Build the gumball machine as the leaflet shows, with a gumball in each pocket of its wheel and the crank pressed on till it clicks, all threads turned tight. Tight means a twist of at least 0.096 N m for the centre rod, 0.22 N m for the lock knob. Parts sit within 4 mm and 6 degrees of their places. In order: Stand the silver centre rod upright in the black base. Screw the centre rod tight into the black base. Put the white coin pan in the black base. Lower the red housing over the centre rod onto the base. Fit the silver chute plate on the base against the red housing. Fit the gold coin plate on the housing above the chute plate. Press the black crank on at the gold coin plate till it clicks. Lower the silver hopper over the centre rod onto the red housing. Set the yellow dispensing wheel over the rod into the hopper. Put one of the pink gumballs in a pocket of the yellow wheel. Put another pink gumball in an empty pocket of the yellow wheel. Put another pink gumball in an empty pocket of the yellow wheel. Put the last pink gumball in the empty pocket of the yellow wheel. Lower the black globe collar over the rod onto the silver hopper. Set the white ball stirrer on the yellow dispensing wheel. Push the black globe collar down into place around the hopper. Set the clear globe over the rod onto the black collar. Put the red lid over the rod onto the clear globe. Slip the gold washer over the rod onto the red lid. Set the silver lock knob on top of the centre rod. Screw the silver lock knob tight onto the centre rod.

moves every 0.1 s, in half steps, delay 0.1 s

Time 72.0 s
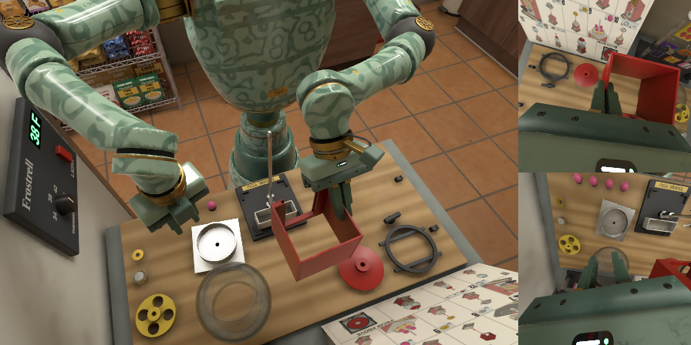C557 R461637310500600500576500565026e407575359 L534628313522583449407501462004e572596391

L483372534497502501500
L481376540497502501500
L476378549497502501500
L471386558497502501500
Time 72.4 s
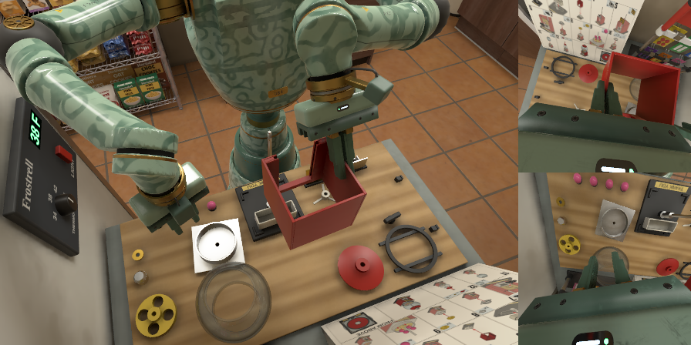C557 R461637310500600500576500565026e407575359 L531603321521583449407501464004e572580392

L463406574497504501500
L455430593
L449464606500502500500
L449496606500502500500
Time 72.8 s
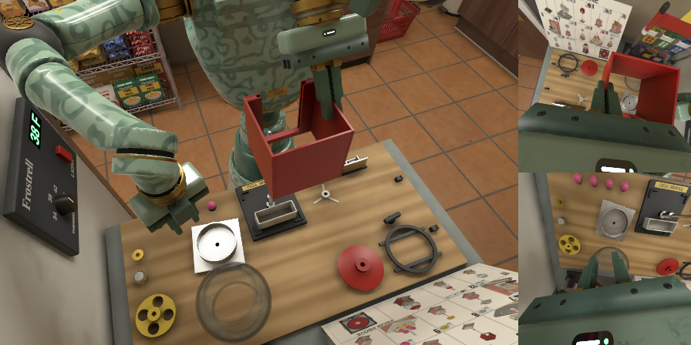C557 R461637310500600500576500565026e407575359 L523587337520583447406501466004e573565396

L465538575
L483570539501502503500
L496590513
L499590504e512564483
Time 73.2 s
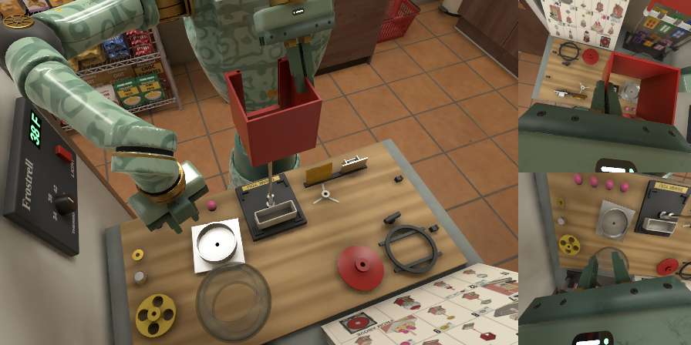C557 R461637311500600500576500565026e407575359 L516597349519583447405501467004e575567395

L499590504e507568483
L498588506e510568489
L498588506e511570491
L501588504
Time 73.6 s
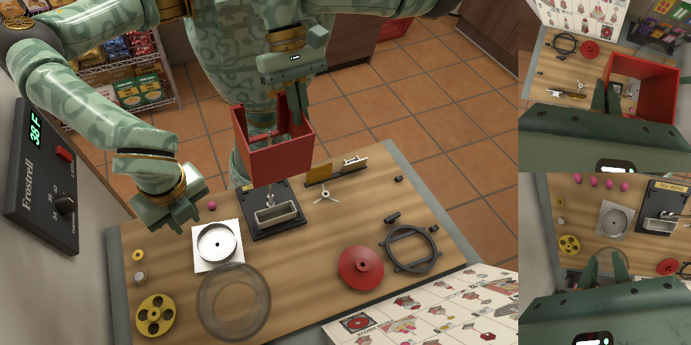C557 R461637310500600500576500565026e407575359 L517616349519583447406501467004e576581392

L501590503
L499590502
L499588504499500502500
L499588504e502576507
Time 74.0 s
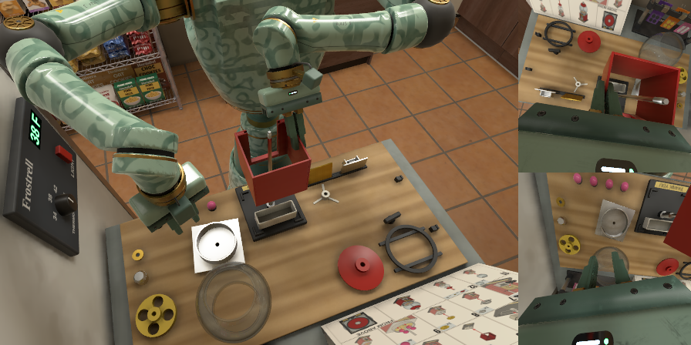C557 R461637310500600500576500565026e407575359 L517639349519583447406501467004e577595392

L499588504
L499584504
L499566502
L499544502
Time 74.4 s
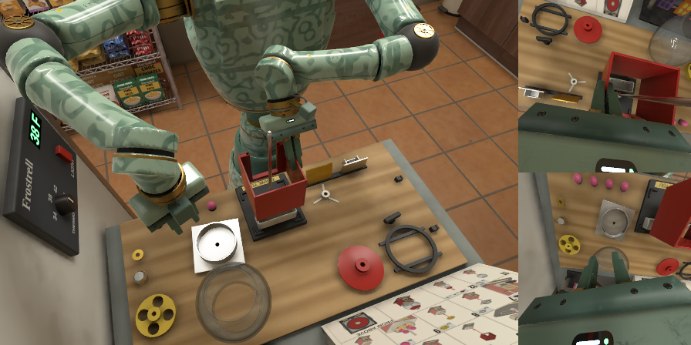C557 R461637310500600500576500565026e407575359 L517655350520583447406501467004e576609394

L499520502
hold
hold
L499496502
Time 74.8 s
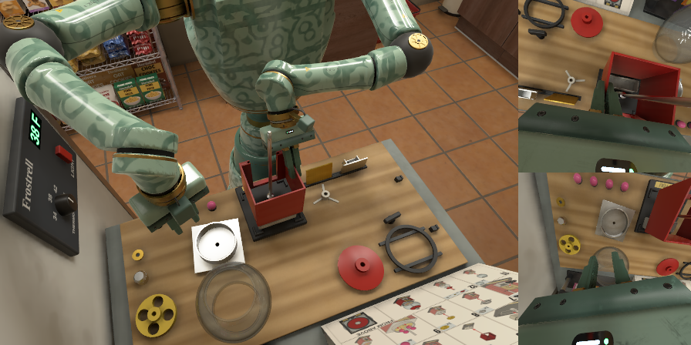C557 R461637310500600500576500565026e407575359 L517659350519583448406501467004e576611394

L499496502499500504500
hold
hold
hold
L497504501
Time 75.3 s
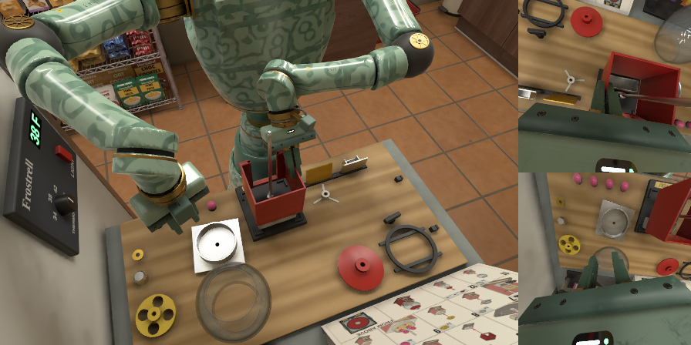C557 R461637310500600500576500565026e407575359 L517659350519583447406500467004e577611395

L496510501499498504500
L496514501
L497510501499500502500
hold
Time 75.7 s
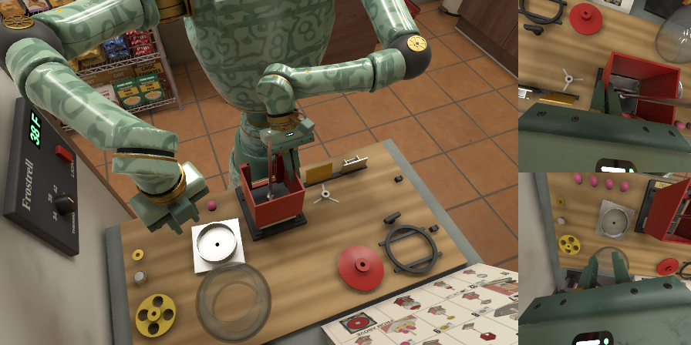C557 R461637310500600500576500565026e407575359 L516662349518583447406500466004e576613395

L499498502
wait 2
L499500502
L499504502
L499506502
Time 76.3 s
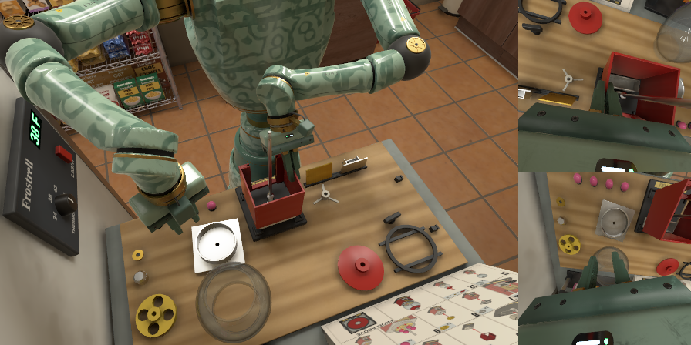C557 R461637310500600500576500565026e407575359 L516663349518583448406500467004e576614395

L499506502
L499508502
L499508502
L499508502499500502500
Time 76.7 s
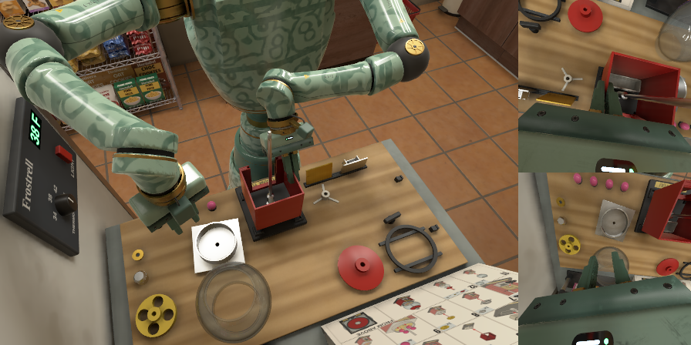C557 R461637310500600500576500565026e407575359 L516665349518583447406500467004e576615396

L499508502
L499508502
L499508502
L499508502
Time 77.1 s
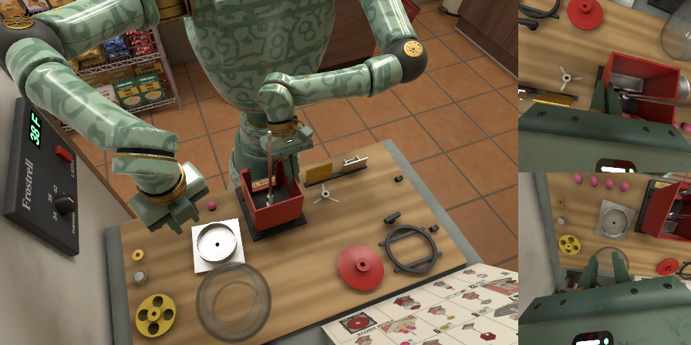C557 R461637310500600500576500565026e407575359 L516668349518583448406499467004e576616396

L499508502
L499508502
L499494502
hold
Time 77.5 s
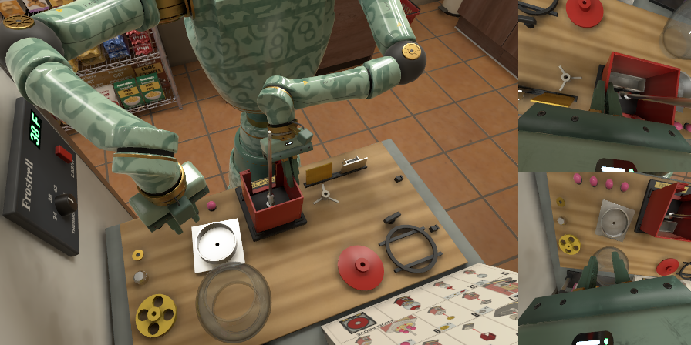C557 R461637310500600500576500565026e407575359 L516669350518583448406500467004e576617396

hold
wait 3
L498498499
L498500499
L500500500
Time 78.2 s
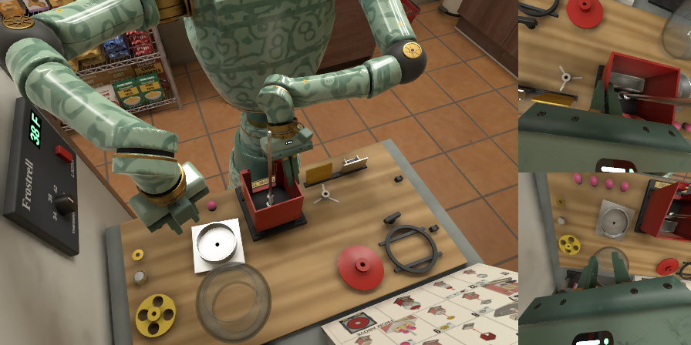C557 R461637311500600500576500565026e407575359 L516669349518583448406500467004e576617396

L500498500499500504500
hold
hold
L499498502
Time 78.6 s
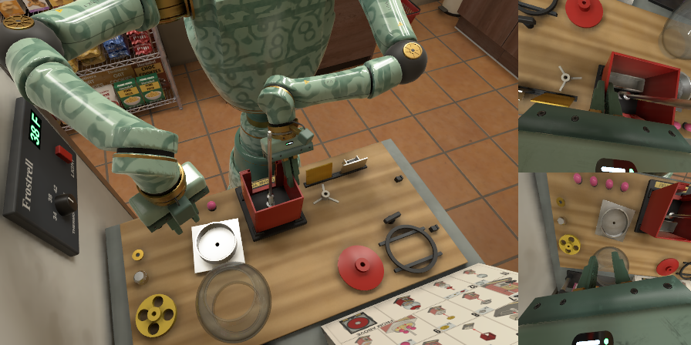C557 R461637310500600500576500565026e407575359 L516669349517584448406499467004e576617396

L499500502
L499504502
L497506501
L497506501
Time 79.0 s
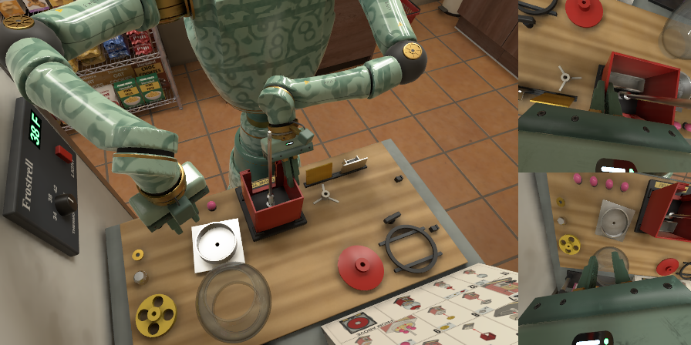C557 R461637311500600500576500565026e407575359 L516670349517583447406499467004e576617397

L499496502
hold
hold
hold
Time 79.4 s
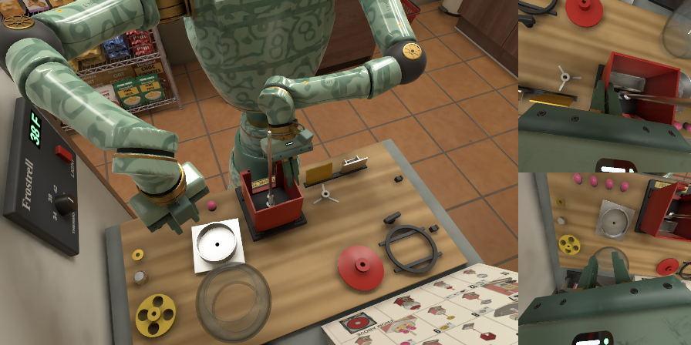C557 R461637310500600500576500565026e407575359 L516670349517583448406499467004e576617397

hold
hold
L498500499500500500518
hold
hold
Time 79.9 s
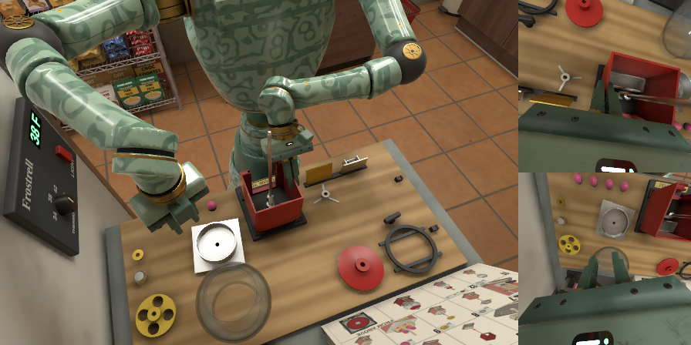C557 R461637311500600500576500565026e407575359 L516670349518583448406499467022e576617396

hold
L501490504
L496464518
L493438529
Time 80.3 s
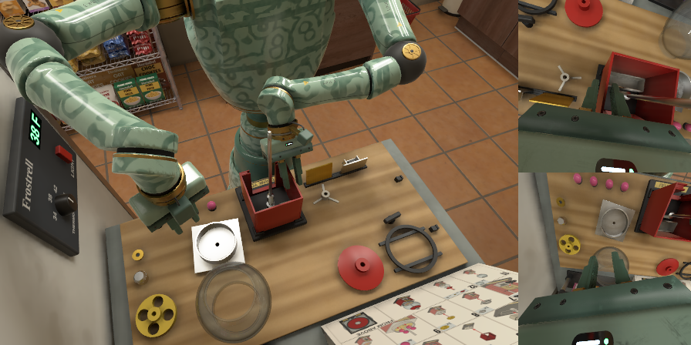C557 R461637310500600500576500565026e407575359 L516668350517583448406499467022e576616396

L496424539500500500503
L512434546504500499516
L552476553510500501500
L588520558515500505514
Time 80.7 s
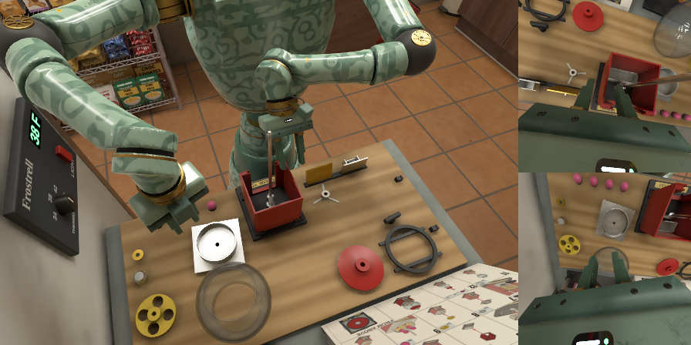C557 R461637311500600500576500565026e407575359 L517655358517584449405499467038e582607395

L604546561517500506500e607532560
L606554562518500504511e603538573
L602558560518500504500e597538584
L597560558518500504500e591534590
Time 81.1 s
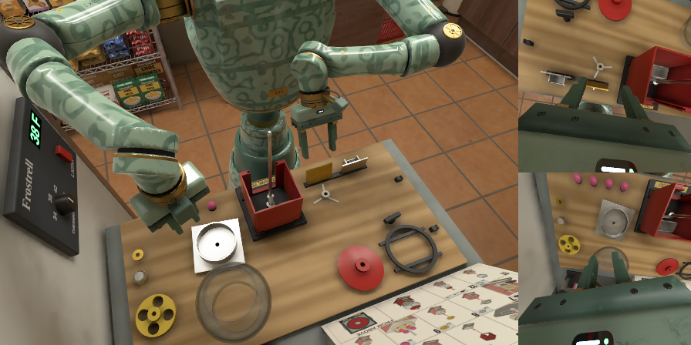C557 R461637311500600500576500565026e407575359 L541665372513591460405499467063e604614410

L592564555518500504500
L581560547513500504500
L560546536510500503500
L535528522506500500500
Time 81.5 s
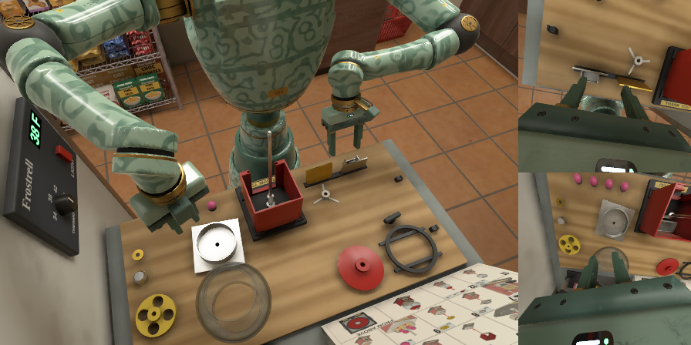C557 R461637311500600500576500565026e407575359 L556677381510594468405499467063e617619427

L514512509
hold
hold
hold
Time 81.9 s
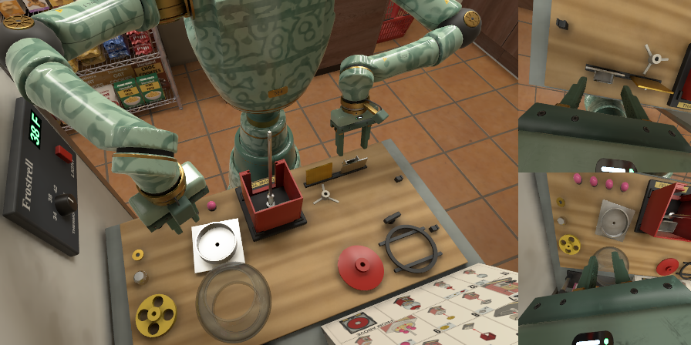C557 R461637310500600500576500565026e407575359 L559679382511595470405500468063e618620429

hold
hold
hold
L503518499
L503538497502498501500
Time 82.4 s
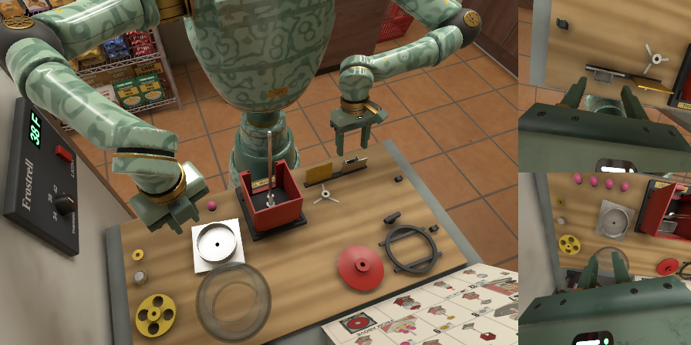C557 R461637311500600500576500565026e407575359 L559682382511595471405501467063e618620429

L504546495
L502542494
L502534494
L501524496
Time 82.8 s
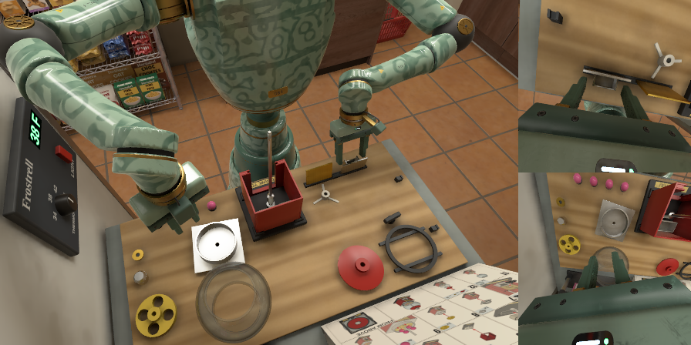C557 R461637311500600500576500565026e407575359 L560690381511595471406501467063e616625430

L501512498
hold
hold
L499498502500500500460
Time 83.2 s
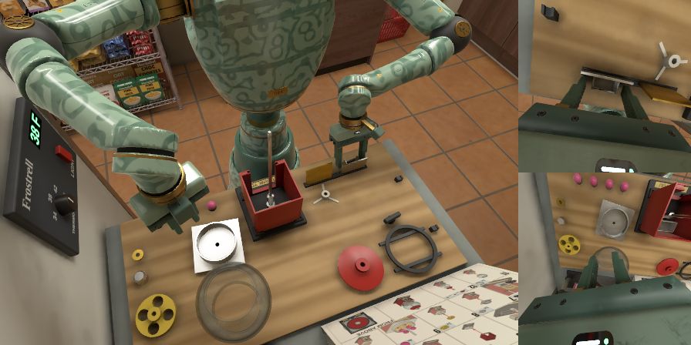C557 R461637311500600500576500565026e407575359 L560691381511595471406501467063e616625431

L499498502500500500460
L500498500500500500460
L500500500500500500490
L500500500498500499490
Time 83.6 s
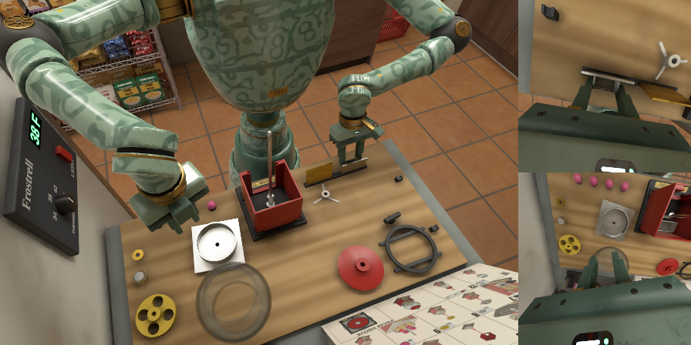C557 R461637311500600500576500565026e407575359 L560691381511595471406501467041e616625431

L500500500498500499490
hold
hold
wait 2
L500470500
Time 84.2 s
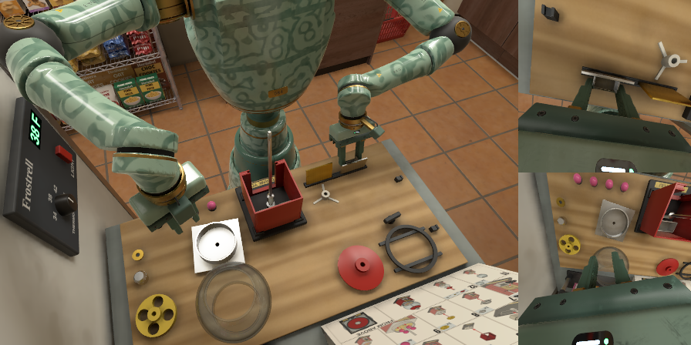C557 R461637311500600500576500565026e407575359 L560691381511595471406501467041e616625431

L498440499
L486416498
L468408494
L442410485502500501500
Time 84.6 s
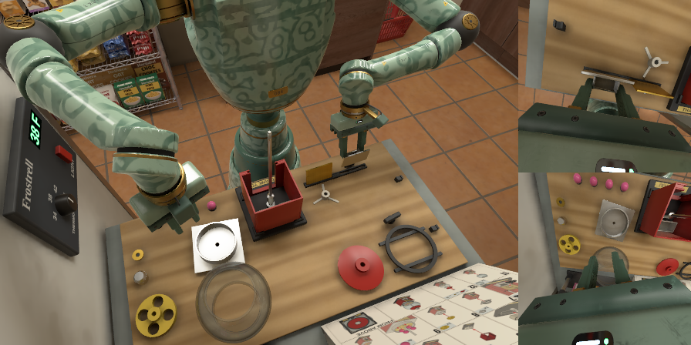C557 R461637311500600500576500565026e407575359 L557676380511595470406500467041e617618426

L418418476
L402430471
L396438471
L392444469
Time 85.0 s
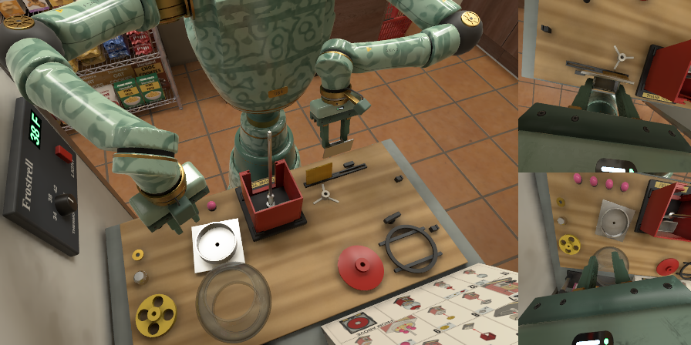C557 R461637310500600500576500565026e407575359 L538661374511595471406500467041e602608407

L390452469
L386462468e393470440
L384474469e387486453
L385490471
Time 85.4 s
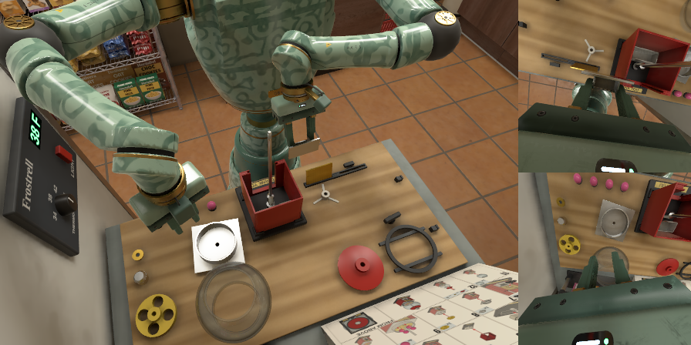C557 R461637310500600500576500565026e407575359 L515653368511595472406501466041e580601393

L392502476
L418508482
L447506489
L477504495
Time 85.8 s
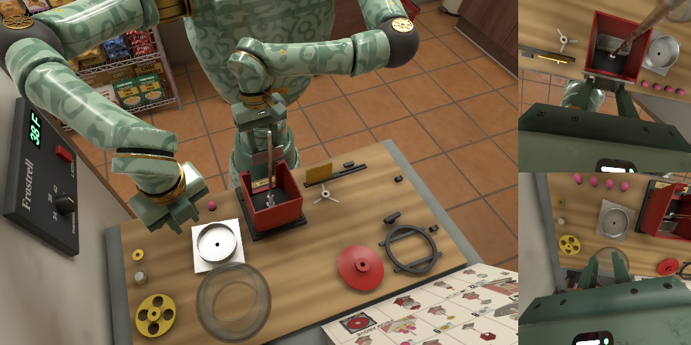C557 R461637310500600500576500565026e407575359 L497654364511595472406501466041e562601390

hold
hold
hold
hold
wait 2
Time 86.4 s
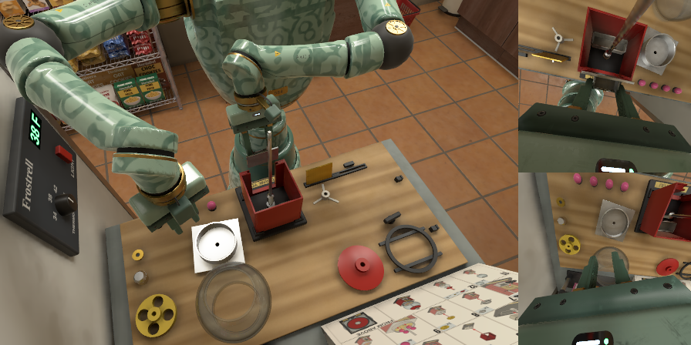C557 R461637311500600500576500565026e407575359 L496654363510595471406500467041e562601390

hold
L500512500498500499500
L498524499
L498520499
hold
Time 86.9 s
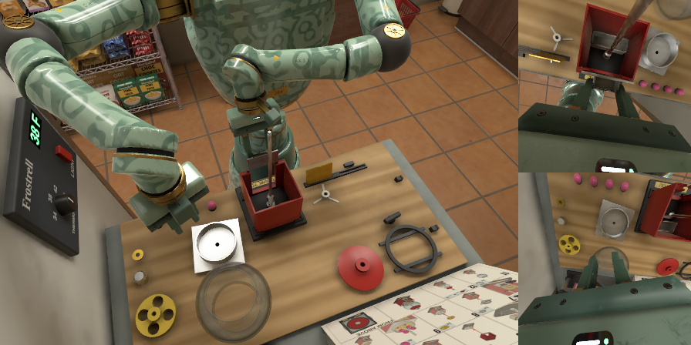C557 R461637310500600500576500565026e407575359 L496657363510595471406500467041e561604390

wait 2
L499500502
L499504502
L499508502
L499510502
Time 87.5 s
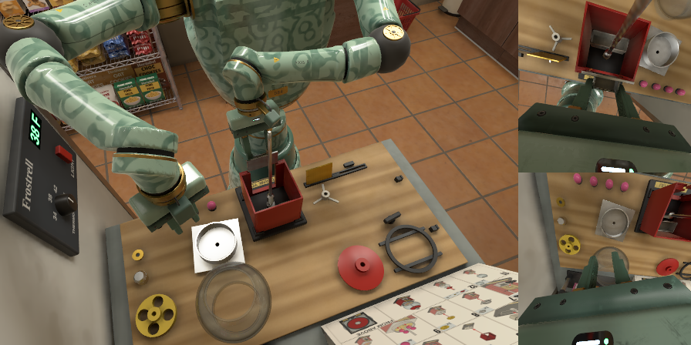C557 R461637310500600500576500565026e407575359 L496658363510595470406500467041e561604391

L499510502
L501510503
L500496500
hold
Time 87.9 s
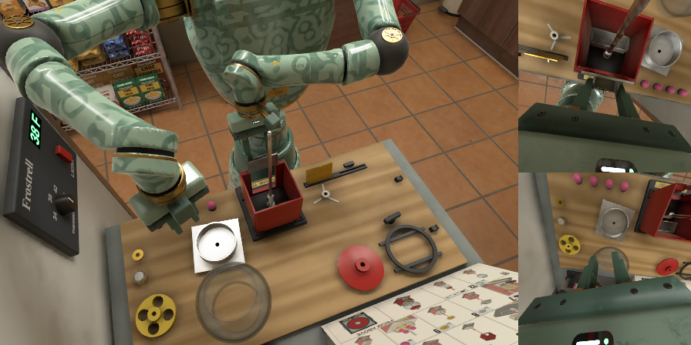C557 R461637311500600500576500565026e407575359 L496660363510595471406500467041e561605391

hold
hold
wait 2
L501502503
L503502503
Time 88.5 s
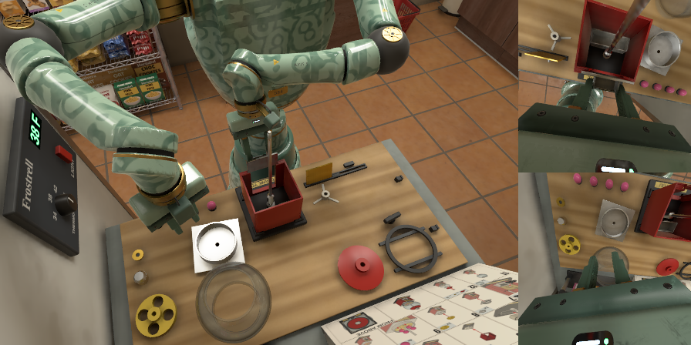C557 R461637311500600500576500565026e407575359 L496659363510595470406500467041e561605391

hold
L502500501
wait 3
L502504501
L500508500501498498500
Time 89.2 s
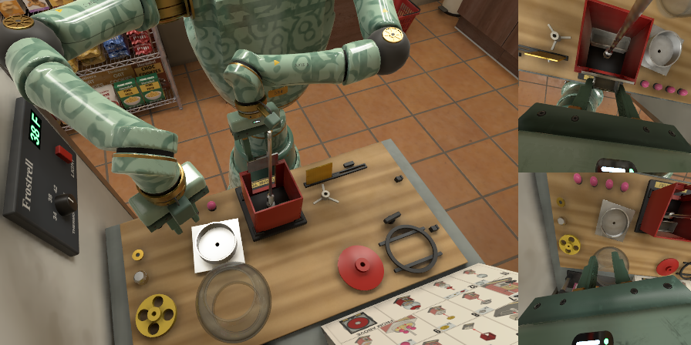C557 R461637311500600500576500565026e407575359 L496660363510595470406500467041e561605391

hold
hold
hold
L502522501
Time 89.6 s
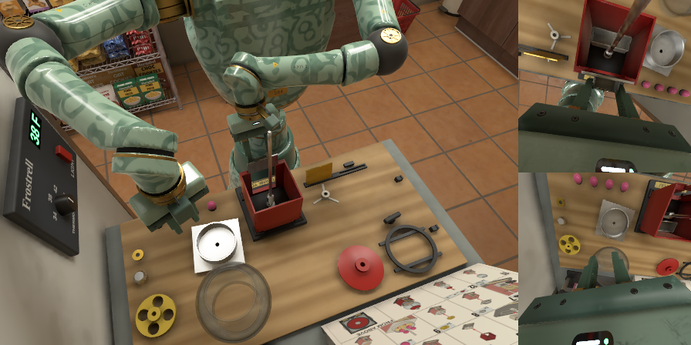C557 R461637311500600500576500565026e407575359 L496661363511595471406501466041e561606391

L502546501
L502564501
L500566500
L499568502
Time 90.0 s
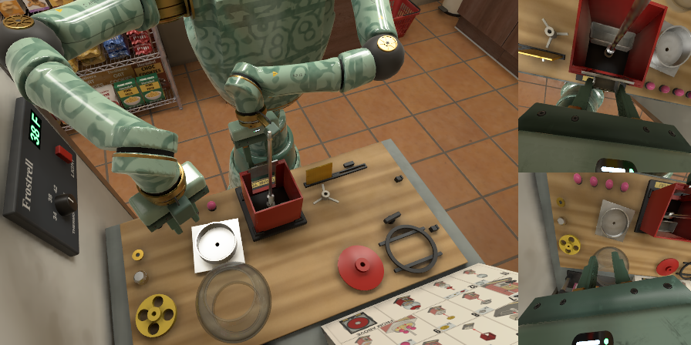C557 R461637311500600500576500565026e407575359 L496671363511595471406501467041e560613393

L499564502
L499548502499500502500
L500532500
hold
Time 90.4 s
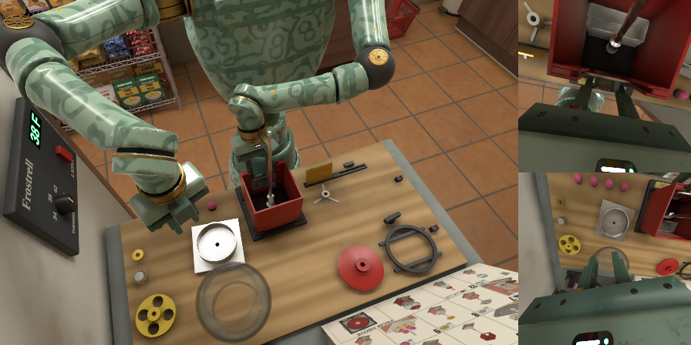C557 R461637310500600500576500565026e407575359 L496683363511595471406501467041e559620395

L501504503
hold
hold
hold
L500502500
